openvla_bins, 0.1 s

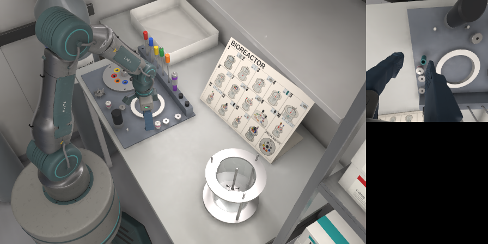R -139 -24 1451, 0 61 80, -19 -78 59, 52. Base. Camera 1223, 0 -60 -80

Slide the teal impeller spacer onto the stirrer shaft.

128 131 133 128 128 128 70 128 128 128
